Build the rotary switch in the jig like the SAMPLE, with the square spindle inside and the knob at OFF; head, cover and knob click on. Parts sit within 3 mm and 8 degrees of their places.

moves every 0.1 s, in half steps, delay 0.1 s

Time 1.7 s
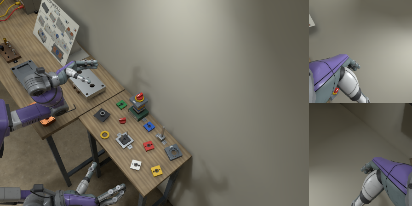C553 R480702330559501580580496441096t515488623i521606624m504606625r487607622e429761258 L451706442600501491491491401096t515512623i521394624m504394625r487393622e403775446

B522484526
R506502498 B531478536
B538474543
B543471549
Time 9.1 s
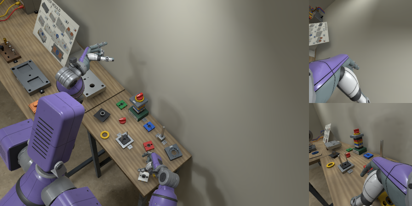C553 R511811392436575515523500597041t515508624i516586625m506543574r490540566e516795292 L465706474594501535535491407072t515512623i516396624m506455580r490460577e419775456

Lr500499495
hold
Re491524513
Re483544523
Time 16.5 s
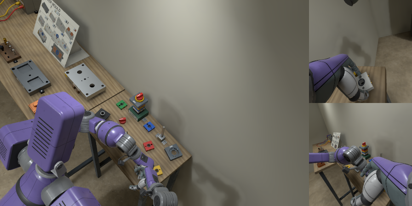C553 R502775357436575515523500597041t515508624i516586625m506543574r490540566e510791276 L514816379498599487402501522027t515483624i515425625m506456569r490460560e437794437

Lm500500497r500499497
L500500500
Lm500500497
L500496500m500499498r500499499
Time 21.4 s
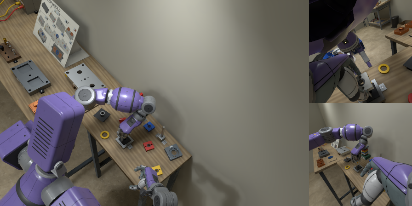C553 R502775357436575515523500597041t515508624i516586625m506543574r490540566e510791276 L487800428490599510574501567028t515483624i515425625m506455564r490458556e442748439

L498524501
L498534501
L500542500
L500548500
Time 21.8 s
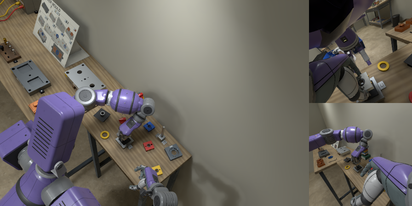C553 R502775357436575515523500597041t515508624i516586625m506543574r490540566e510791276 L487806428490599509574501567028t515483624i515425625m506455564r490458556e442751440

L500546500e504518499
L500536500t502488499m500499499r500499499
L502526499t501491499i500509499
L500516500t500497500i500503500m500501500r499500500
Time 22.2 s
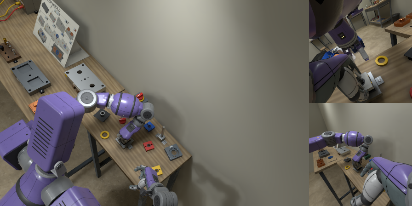C553 R502775357436575515523500597041t515508624i516586625m506543574r490540566e510791276 L487815428490599509574501568028t516483624i515425625m506455563r490457556e442755440

Lt499500500i500499500m500501501r500501501
Lt500501500i501499500
Lt500502500i501498500
Lt500503500i500498500
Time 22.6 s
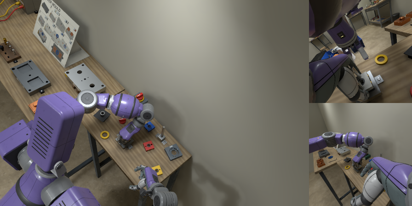C553 R502775357436575515523500597041t515508624i516586625m506543574r490540566e510791276 L487816428490599509574501567030t516484625i515423626m506456564r490458556e442756440

Lt500506500i500494500m500500502r500500501
Lt500507500i500492500m500501505r500501505
Lm500500506r500502506
Li500497500m500500506r500502506
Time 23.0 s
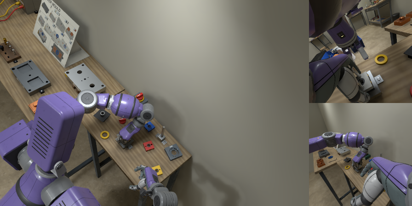C553 R502775357436575515523500597041t515508624i516586625m506543574r490540566e510791276 L487816428490599509574501567039t515491625i515416626m506456567r490459559e442756440

Lm500500505r500501505
Lm500500504
hold
hold
L502472499
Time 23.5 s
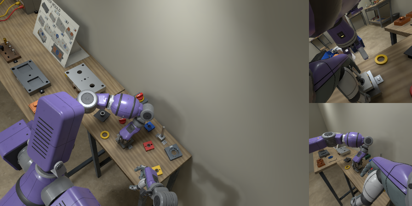C553 R502775357436575515523500597041t515508624i516586625m506543574r490540566e510791276 L487816428490599509574501567042t516493625i515414626m506456574r490460565e442756440

R501502502t500503500i500497500 L503444497502498499500
R502506516500508500500t500510500i500490500m500500499r500500499 L502430499502490501500
R505512534501518502500t500502500i500498500m500500501r499500500 L500434506503480503500e492466502
R508516545501528502500t500511499i500489499m500500499r500500499 L497446513503470505500e490468503
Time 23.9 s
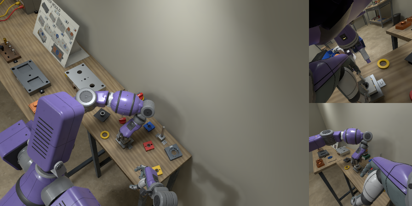C553 R502776359436575516525500597036t515511625i516582625m506543574r490540566e510791276 L488807428490599509572501570042t516493625i515414626m506456574r490460566e442752440

R507518548501534502500t500497500i500503500m500500501r500500501 L496462516504464507500
R507520548501538502500 L496472516504462507500
R507518548501538502500 L496476518504462507500
R506518546502538501500 L495480520504462507500
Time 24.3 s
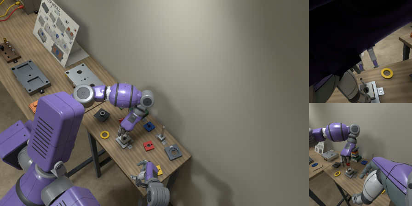C553 R504779369441574531547500588033t515514624i515580625m506543574r490540566e510792276 L487797431483598509552501585042t516493625i515414626m506456574r490460566e439747442

R506518544502538501500 L495482520504464507500
R506518544502538501500e507510517 L493484520504462507500
R506518544502538499500 L494486522502462508500
R506518546502538499500 L494488524500462508500e479494514
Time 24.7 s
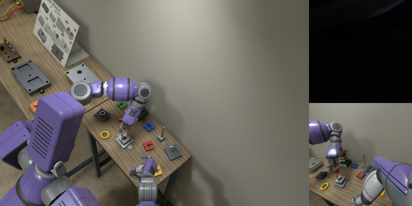C553 R505783380451573547569500572036t515511625i516582625m506543575r490540566e510792277 L485793435476597506526501596042t516493625i515414626m506456574r490460566e436746445

R506516544502538501500 L494488522500464506500e479492516
R506518544502538501500 L494488524502464506500e477492516
R506518544501538502500 L492490525500464508500
R506516546502538499500 L492490525500462508500
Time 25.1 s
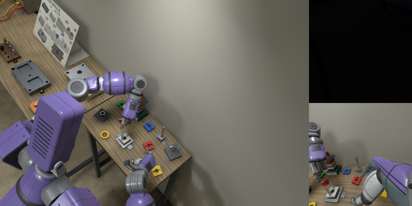C553 R507787390465572560587500550036t515511625i516582625m506543575r490540566e513797288 L483790440470595499498501600042t516493625i515414626m506456574r490460566e431745448

R506518546502538499500 L492494525500462508500
R504518547502538499500 L492494525498462507500
R504518545502538499500e502514584 L490494525498464507500
R504518547502538499500e508496577 L491494527498464507500e468508521
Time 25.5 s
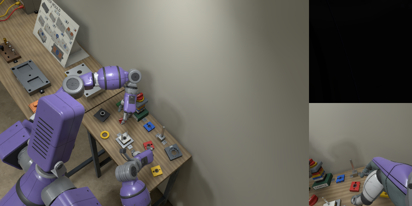C553 R509791400483571568597500524036t515511625i516582625m506543575r490540566e515803306 L481789445466593489470501595042t516493625i515414626m506456574r490460566e426745452

R504520547502538499500e512482576 L491494527496462507500e467516523
R504520547502538499500e514472575 L491498527496462507500e464518522
R505520548502538499500e520450575 L491498527495462505500
R505518548502536499500e520436573 L491498527495464505500
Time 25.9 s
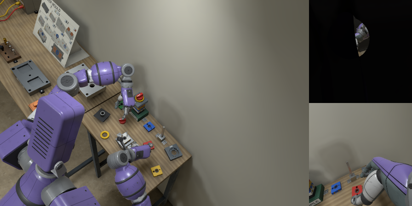C553 R510795411503570571600500495036t515511625i516582625m506543575r490540566e517800322 L479787451466591476444501583042t516493625i515414626m506456574r490460566e418748457

R505520548502536499500e508440578 L491498527495464505500e460512519
R503522551501536502500e504426584 L491498527495462505500
R503522551501536502500e500402587 L489500528495462505500e455516518
R505520550502538499500e491392589 L488500526493464504500e453518517
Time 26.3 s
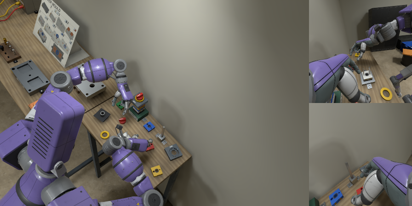C553 R512799421523569569595500469036t515511625i516582625m506543575r490540566e519786339 L477787456470588464424501565042t516493625i515414626m506456574r490460566e410750461

R507522550502538499500e472416590 L488502526493464504500
R508524552502538499500e459450586 L488502526493462504500
R507526556502538499500e448470584 L488502526493462504500
R507528558500536500500e441490580 L488504526492462502500
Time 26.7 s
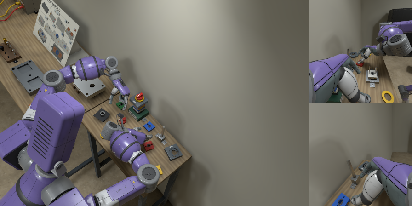C553 R514804432542568561582500443036t515511625i516582625m506543575r490540566e514768358 L475787461479585452409500541042t516493625i515414626m506456574r490460566e400752464

R507528558500532500500e436508571 L488504526494462502500
R509528549500522500500 L488504526494462502500
R508526537502512499500 L488504524492462500500
R506518521 L487506522492462500500
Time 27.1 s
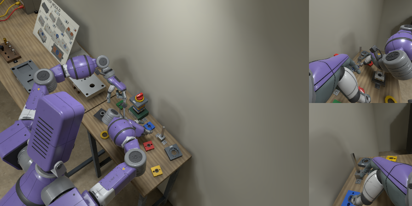C553 R516810444555567550567500426036t515511625i516582625m506543575r490540566e501768373 L473788466492582444401500514042t516493625i515414626m506456574r490460566e388753465

R502506506500500500500 L489506522492464500500
R500502500500500500500 L489508522492464500500
L489510522494464500500
R500500500 L489510520493462498500
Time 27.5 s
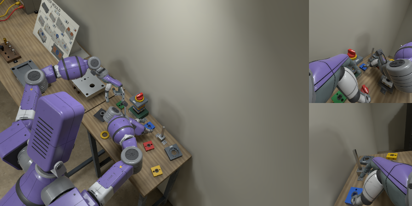C553 R516812446556567549565500424036t515511625i516582625m506543575r490540566e498770375 L471789471509579439401500486042t516493625i515414626m506456574r490460566e378755465

L488510518493462498500
L488512518493462498500
L490512517493462496500
L491514515493466496500
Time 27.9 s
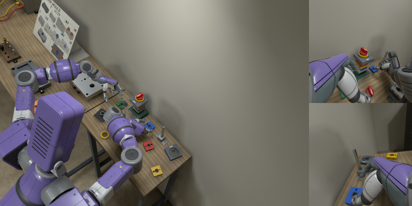C553 R516812446556567549565500424036t515511625i516582625m506543575r490540566e498770375 L470791475528575440409500458042t516492625i515414626m506456574r490460566e367756463

L491514513495468497500
Re500502500 L492516510495474497500e473496491
L495514505497480497500
L499508502
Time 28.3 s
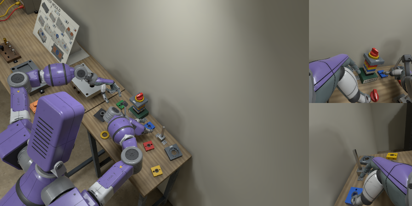C553 R516812446556567549565500424036t515511625i516582625m506543575r490540566e498770375 L468794478543571445421500438042t516492625i515414626m506456574r490460566e359757461

hold
hold
R505516509
R509530518
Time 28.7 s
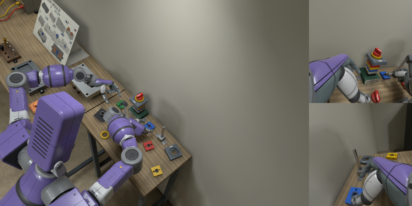C553 R516812446556567549565500424036t515511625i516582625m506543575r490540566e498770375 L468795478546571447424500435042t516493625i515414626m506456574r490460566e358757461

R510538520
R510536520
R508530516
R507522511
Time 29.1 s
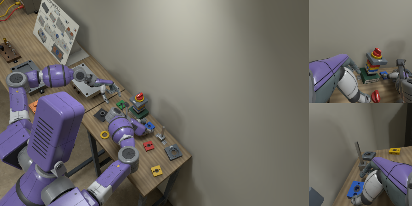C553 R519819450556567549565500424036t515511625i516582625m506543575r490540566e494774378 L468795478546571447424500435042t516493625i515414626m506456574r490460566e358757461

R503512505
hold
hold
R500500500t500503500i500497500
Rt500509500i500492500
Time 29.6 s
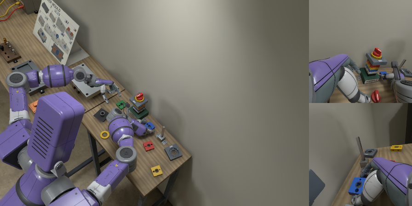C553 R519822452556567549565500424036t515511625i516582625m506543575r490540566e492776379 L468795478546571447424500435042t516493625i515414626m506456574r490460566e358757461

Rt500504500i500495500
Rt500505500i500495500m500500499r500500499
Rt500509499i500492499m500500497r500500497
Rt501512498i501490498
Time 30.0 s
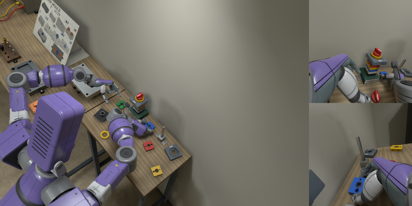C553 R519822452556567549565500424029t515516625i515577625m506543574r490540566e492776379 L468795478546571447424500435042t516493625i515414626m506456574r490460566e358757461

R500498500m500500497r500500497
R500488500t500512498i501488498m500500497r500500497
R500474500m500500497
R500466500m500500497r500500497
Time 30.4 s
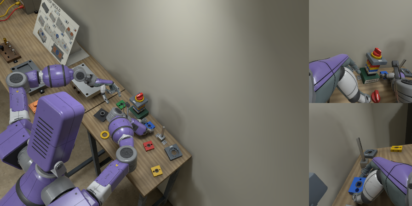C553 R519821452556567549565500424026t515518624i515576625m506544570r490540562e492775379 L468795478546571447424500435042t516492625i515414626m506456574r490460566e358757461

R500466500m500500497r500500497
R500476500
Rt501512498m500500497r500501497
hold
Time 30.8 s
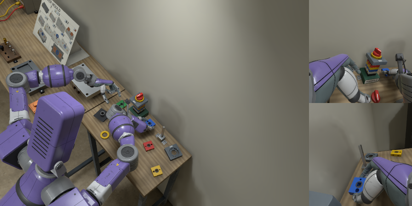C553 R519815452556567549565500424026t515518624i515576625m506544567r490540559e494771379 L468795478546571447424500435042t516493625i515414626m506456574r490460566e358757461

Rm500500497
R500496500m500501498r500501499
R495476497500496500500
R490452492500490500500
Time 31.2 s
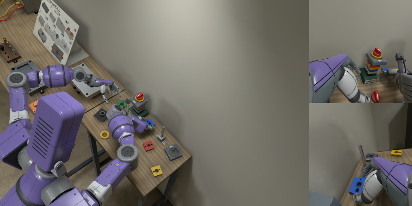C553 R519814452556567549566500425027t515518624i515576625m506544564r490542556e494771379 L468795478546571447424500435042t516493625i515414626m506456574r490460566e358757461

R484446486500480500500
R480456478500470500500
R477468477498464501500e550462454
R478474479498464501500
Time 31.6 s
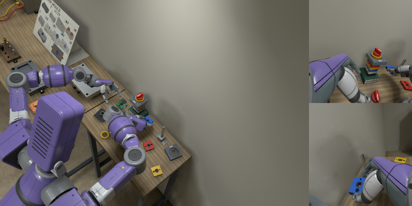C553 R515804449547567558578500437027t515518624i515576625m506545563r490542556e502764373 L468795478546571447424500435042t516493625i515414626m506456574r490460566e358757461

R480478480500464500500
R480484480500464500500
R480486480500462500500
R480486480501462502500
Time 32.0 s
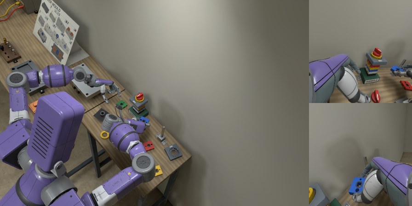C553 R510799445529567568592500461027t515518624i515576625m506545563r490542556e511758363 L468795478546571447424500435042t516492625i515414626m506456574r490460566e358757461

R480488480501464502500
R481490482500464500500
R481492482500464500500
R481492482500462500500
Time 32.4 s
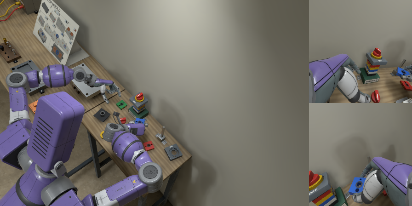C553 R505797441509567574599500488027t515518624i515576625m506545563r490542556e518755351 L468795478546571447424500435042t516493625i515414626m506456574r490460566e358757461

R481494482500462500500
R481494482500462500500
R479496483498464501500
R479496483498464501500
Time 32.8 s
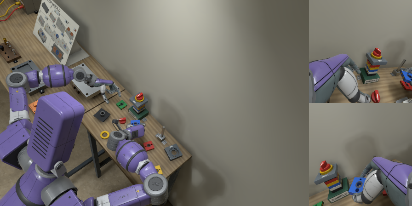C553 R500796437488567573599500516027t515518624i515576625m506545563r490542556e523754339 L468795478546571447424500435042t516493625i515414626m506456574r490460566e358757461

R481498482501462502500
R481500482501462502500
R479502483500464500500
R479502485500464500500e507492455
